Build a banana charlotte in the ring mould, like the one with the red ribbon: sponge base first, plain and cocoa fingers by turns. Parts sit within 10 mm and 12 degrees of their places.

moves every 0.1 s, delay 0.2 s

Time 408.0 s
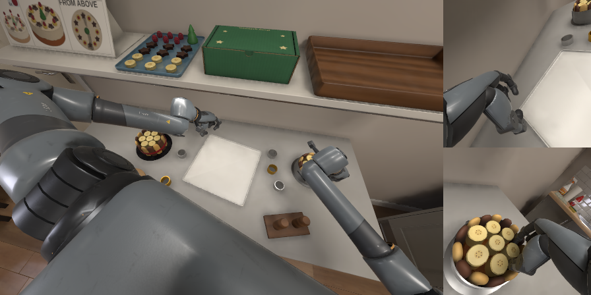C556 R607648311499600501599501512021t517521624i526572625m506544571r487540563e598603218 L485638367500600500428500430019t517478608i526429609m506456575r487460567e397548311 E530556

hold
hold
hold
R500499500t499498500
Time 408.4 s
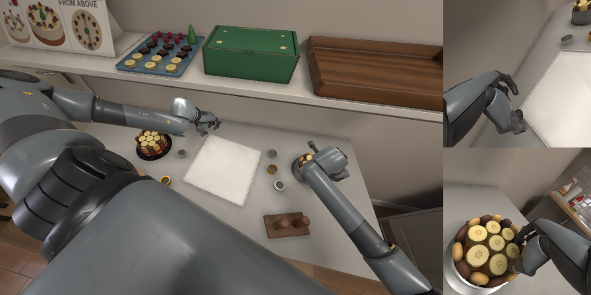C556 R607648311499600501599501512023t517519624i526573625m506544571r487540563e598603218 L485638367500600500428500430019t517478608i526429609m506456575r487460567e397548311 E530556

R500495500
R500489500500500501500e505496500
R501481500500499502500
R504477500499496505500t500500499m500500501r500500501
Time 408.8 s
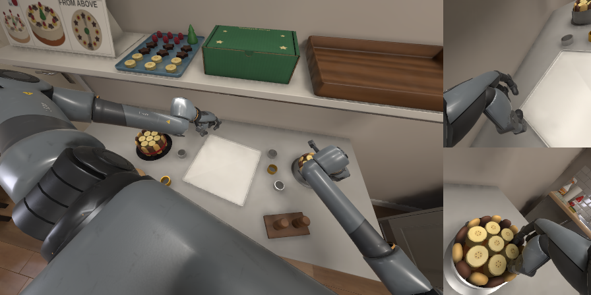C556 R607646311499600501599501512024t516518624i526573625m506544571r487540563e599602218 L485638367500600500428500430019t517478608i526429609m506456575r487460567e397548311 E530556

R512483499497490513500t500502500m500500502r500500502
R519490499495485521500m500500503r500500503
R524493499495487519500
R524492500497492512500m500500502
